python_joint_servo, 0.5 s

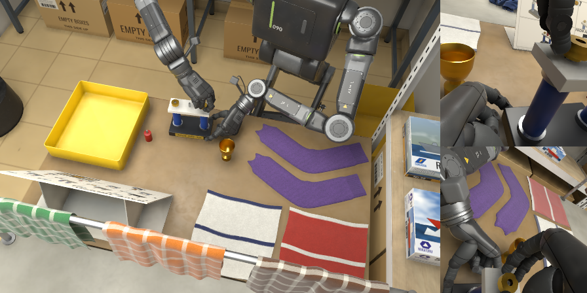R joints 105 55 -108 110 119 -48 -40, 413 -139 154, 0 3 -100, 12 99 3, 16, tips 14 30 124, 25 61 126, 6 60 125, -10 43 56, -22 41 51. L joints 48 15 -91 110 -11 -76 141, 405 -122 18, 30 -70 -64, -92 -39 0, 50, tips 15 -2 124, 15 -91 125, 6 -45 63, -10 -43 56, -22 -41 51. Torso joints 295. Base. Camera 1099 304 1173, -47 -26 -84, -50 87 1
right.servo_j([1.835, 0.956, -1.882, 1.923, 2.075, -0.843, -0.698])
right.gripper.move(0.016)
right.move_thumb(0.014, 0.030, 0.124)
right.move_index(0.025, 0.061, 0.126)
right.move_middle(0.006, 0.060, 0.125)
right.move_ring(-0.010, 0.043, 0.056)
right.move_little(-0.022, 0.041, 0.051)
left.servo_j([0.843, 0.256, -1.585, 1.916, -0.199, -1.329, 2.463])
left.gripper.move(0.050)
left.move_thumb(0.015, -0.002, 0.124)
left.move_index(0.015, -0.091, 0.125)
left.move_middle(0.006, -0.045, 0.063)
left.move_ring(-0.010, -0.043, 0.056)
left.move_little(-0.022, -0.041, 0.051)
torso.move(0.295)
base.move(0.000, 0.000, 0.000)

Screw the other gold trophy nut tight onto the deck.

right.servo_j([2.000, 0.985, -2.061, 2.092, 1.706, -0.654, -0.043])
right.gripper.move(0.002)
right.move_thumb(0.018, 0.048, 0.119)
right.move_index(0.022, 0.050, 0.122)
right.move_middle(0.006, 0.055, 0.122)
right.move_little(-0.021, 0.041, 0.051)
left.servo_j([0.846, 0.254, -1.583, 1.922, -0.197, -1.337, 2.460])
left.gripper.move(0.035)
left.move_thumb(0.017, -0.038, 0.121)
left.move_index(0.018, -0.054, 0.120)
torso.move(0.292)
